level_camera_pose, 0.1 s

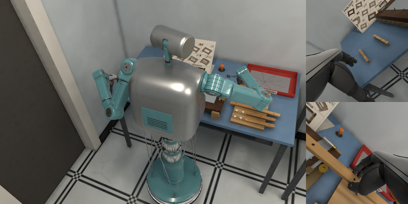R 502 1249 1328, 1 100 0, 43 0 90, 19, tips 15 29 124, 22 62 125, 4 63 125. L -391 1205 1344, 0 100 0, -41 0 -91, 96, tips 15 12 123, 21 -106 124, 4 -106 125. Base. Camera 1401, -7 72 69, 100 9 0
R625812582501600500543500590019t500500500i500500500m500500500 L402801586500600500459500409096t500500500i500500500m500500500 B500500500

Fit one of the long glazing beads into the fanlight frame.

R613812590500600500543500590004t501516495i499489496m500494498
